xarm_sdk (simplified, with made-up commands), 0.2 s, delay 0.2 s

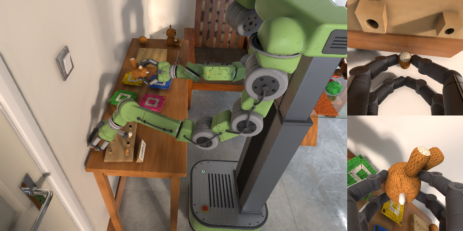R 504 -195 976, 94 -28 -22, 4 -53 85, 38, tips 20 -30 145, 18 24 145, -18 22 146, -18 -30 146. L 681 135 820, 67 11 -73, -16 99 0, 14, tips 19 14 146, 18 -15 147, -18 -5 142, -18 5 142. Base. Camera 319 784 1643, 2 -72 -70, -100 -5 2
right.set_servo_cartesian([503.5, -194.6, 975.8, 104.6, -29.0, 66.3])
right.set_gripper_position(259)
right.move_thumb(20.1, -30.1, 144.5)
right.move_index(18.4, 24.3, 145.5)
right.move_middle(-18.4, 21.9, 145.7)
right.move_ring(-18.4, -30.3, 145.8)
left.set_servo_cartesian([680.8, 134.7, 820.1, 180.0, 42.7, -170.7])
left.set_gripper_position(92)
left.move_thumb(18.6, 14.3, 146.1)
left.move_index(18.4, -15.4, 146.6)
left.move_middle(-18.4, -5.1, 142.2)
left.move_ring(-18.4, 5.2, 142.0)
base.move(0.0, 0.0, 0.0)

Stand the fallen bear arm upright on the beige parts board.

right.set_servo_cartesian([503.3, -194.7, 976.2, 104.5, -29.0, 66.3])
right.set_gripper_position(158)
right.move_thumb(18.1, 15.1, 123.3)
right.move_index(18.4, -30.8, 105.4)
right.move_middle(-18.4, -31.1, 94.6)
right.move_ring(-18.4, 30.6, 102.6)
left.set_servo_cartesian([674.5, 134.3, 837.0, 179.9, 42.7, -170.8])
left.set_gripper_position(2)
left.move_thumb(18.6, -8.3, 135.2)
left.move_index(18.4, 17.8, 129.4)
left.move_middle(-18.4, 13.8, 131.6)
left.move_ring(-18.4, -13.8, 131.5)
base.move(0.0, -0.1, 0.0)
